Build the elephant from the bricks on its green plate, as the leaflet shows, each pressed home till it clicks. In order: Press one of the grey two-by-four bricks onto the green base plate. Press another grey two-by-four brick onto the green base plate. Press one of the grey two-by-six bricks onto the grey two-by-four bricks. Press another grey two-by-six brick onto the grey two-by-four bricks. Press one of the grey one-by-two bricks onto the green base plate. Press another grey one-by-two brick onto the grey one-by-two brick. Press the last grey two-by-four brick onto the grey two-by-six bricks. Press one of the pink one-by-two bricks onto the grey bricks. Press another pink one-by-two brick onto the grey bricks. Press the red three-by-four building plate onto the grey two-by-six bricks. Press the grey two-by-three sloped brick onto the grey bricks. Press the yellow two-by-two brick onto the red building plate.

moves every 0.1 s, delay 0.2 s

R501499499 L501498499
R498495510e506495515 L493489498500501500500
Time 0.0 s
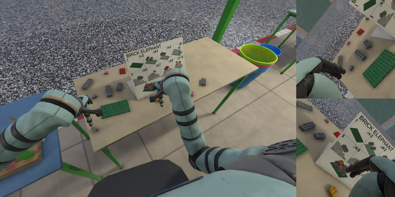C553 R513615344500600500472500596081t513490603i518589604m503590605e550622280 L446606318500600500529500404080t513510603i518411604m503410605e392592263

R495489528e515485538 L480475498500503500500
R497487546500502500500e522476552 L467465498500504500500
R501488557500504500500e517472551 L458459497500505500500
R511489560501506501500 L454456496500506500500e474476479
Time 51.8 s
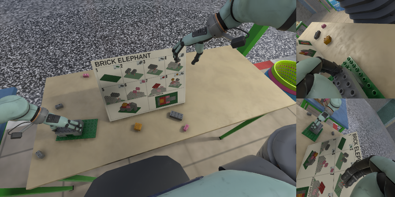C556 R536573343500600500403500525044t512511604i518567605m503567605e616527296 L415641305499600497400499492080t513516601i518409603m504411605e372554252

Lt500487503i499512504m499506501
hold
L500506499
L500504499
L500503499
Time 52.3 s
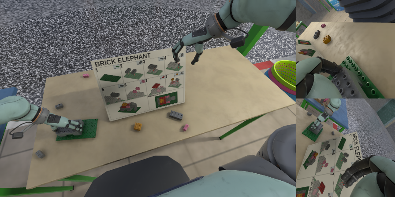C556 R535573344500600500403500525044t512511604i518567605m503567605e616528296 L415642306499600497400499492080t514516601i518408603m504411605e372556253

hold
L500504499
hold
L500503499t499491502i499510503m500505500
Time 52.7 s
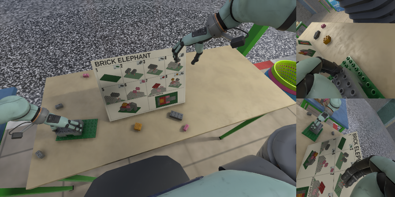C556 R535573344500600500403500525044t512511604i518567605m503567605e616527296 L415642305499600497400499492080t514516601i518408603m504411605e372555252

L500501499t500497501i500503501m500502500
L500499499t500501500i500499500m500499500
L500498499t500502499i500499500m500499500
Lt500502499i500498499m500498500
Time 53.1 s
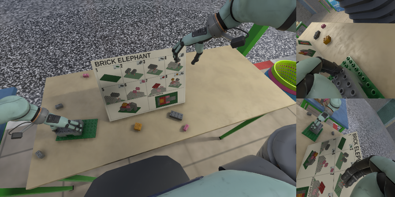C556 R536573344500600500403500525044t512511604i518567605m503567605e616527296 L415641305499600497400499492080t514516601i518407603m504411605e372555252

Lt499502498i500497498m500497498
L500496499t500504497i500493496m500493496
L500484499t499504497i500494496m500492495
L500471500500498500500t500502499i499497497
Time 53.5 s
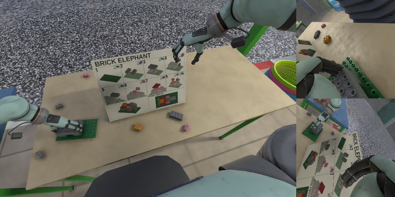C556 R536573343500600500403500525044t512511604i518567605m503567605e616527295 L415641305499600497400499492080t513519599i518405601m504408604e373555252

L497463504500487500500t499499500e495474489
L492459507500474501500
L486458510501469501500
L481458511501468500500
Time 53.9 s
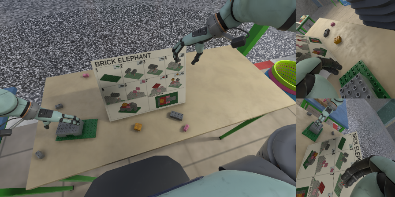C556 R536573343500600500403500525044t512511604i518567605m503567605e616527295 L413626307499600497404498472080t513521598i518401598m504401600e370543246

L477458512501467500500
L473457512500467501500
L469459511500468501500e502474481
L467462509501468501500i500500501e503477482
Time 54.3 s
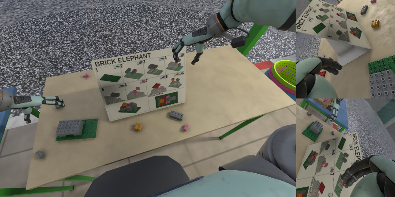C556 R536573343500600500403500525044t512511604i518567605m503567605e616527295 L405610312499600498426498433080t513520598i518401598m504401600e369534238

L467467505501467500500
L467474501501467500500
L470484495501468501500i500501500
L474495489500468501500
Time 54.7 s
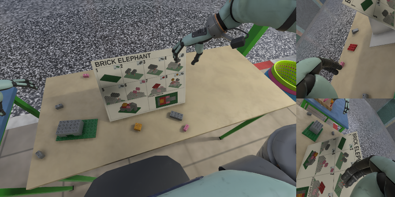C556 R536573343500600500403500525044t512511604i518567605m503567605e616527295 L388594316500600498473499404080t513520598i518400599m504401600e370524227

L481508482500467501500
L489520475500467501500
L498532468500468501500
L505540464500469501500
